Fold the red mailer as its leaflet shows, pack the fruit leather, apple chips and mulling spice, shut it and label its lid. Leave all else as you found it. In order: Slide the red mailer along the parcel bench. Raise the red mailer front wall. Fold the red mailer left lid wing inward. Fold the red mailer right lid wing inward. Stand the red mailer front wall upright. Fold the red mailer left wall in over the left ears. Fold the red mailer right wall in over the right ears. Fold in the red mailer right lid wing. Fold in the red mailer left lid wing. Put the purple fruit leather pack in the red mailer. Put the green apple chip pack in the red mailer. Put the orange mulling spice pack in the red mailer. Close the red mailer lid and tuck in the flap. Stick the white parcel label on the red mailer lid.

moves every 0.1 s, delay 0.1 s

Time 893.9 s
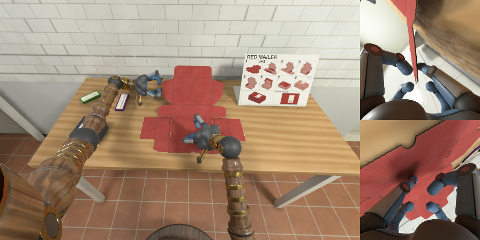C549 R522669379467562572474421556036t500479687i535500632m500534632r466500632e557675237 L480650449598518509482598498015t500500678i534500632m500466632r466500633e410629338

R465509465t500514493
R474509473501501500500t500509496
R487506486500501500500
R497502495 Lt500500501
hold
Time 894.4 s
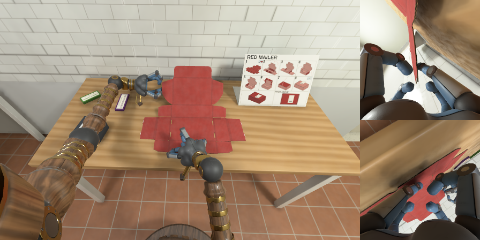C549 R506673364469560574476420555016t500499679i535500632m500534632r466500632e546673218 L481650450598518509482598498015t500500678i534500632m500466632r466500633e410629339

hold
hold
Lt500496497
R500499499
Lt500498498
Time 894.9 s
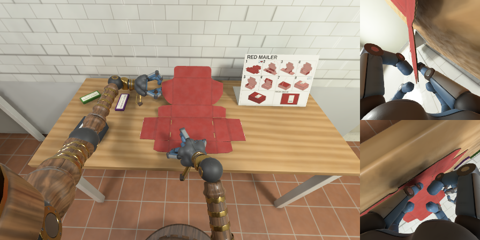C549 R506673364469560574476420555015t500500679i535500632m500534632r466500632e545673218 L481650449598518509482598498015t500500679i534500632m500466632r466500633e410629339

Lt500503501
hold
hold
hold
R505504492500497500500e502500494 L495499488500497501500
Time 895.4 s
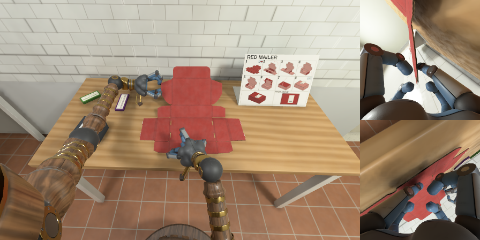C549 R506673364469560574476420555015t500500679i535500632m500534632r466500632e545673218 L481650449598518509482598498015t500500678i534500632m500466632r466500633e410629339

R509509487500494500500e505499488 L491499479500494501500
R506509490 L492496480501497499500t500499500
R503507496 L498492486500502499500
R502506500499500500500 L501489482499508499500
Rt500496502 L501486472498512499500
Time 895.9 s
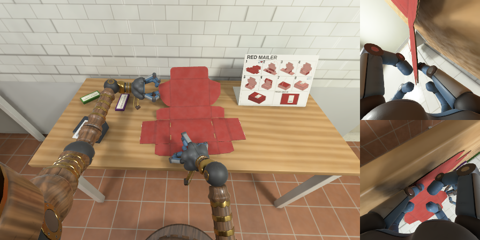C549 R508676360465560572473420554012t500503677i535500632m500534632r466500632e546673214 L478649443597518514482598498015t500500679i534500632m500466632r466500633e405638329

L501485464496515500500e493493504
L502487459494517502500e492491504
Rt500492504 L503492456494516505500e492496499
Rt500491505 L503500455496514508500m498501501e492502493
Rt500489506 L506511457499514507500t500501501m497502502e496505493
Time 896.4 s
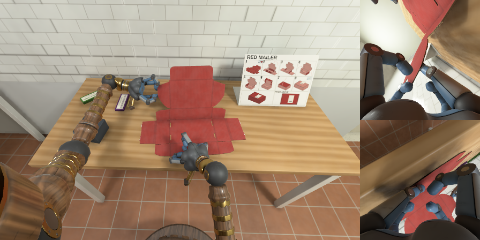C549 R508677360465561571473421554008t500507675i535500632m500534632r466500632e546673214 L478642423597521487478598495016t500499678i534500632m503464630r466500633e401636328

Rt500487507 L510519461502514506500m497503502
Rt500487507 L513522468503514506500m496503502
Rt500486507 L514521474503514506500t500502501m495502503
Rt500486507 L513518480503513506500t500501500m494501505
Rt500485507 L513518484504512504500t500502500m493502506
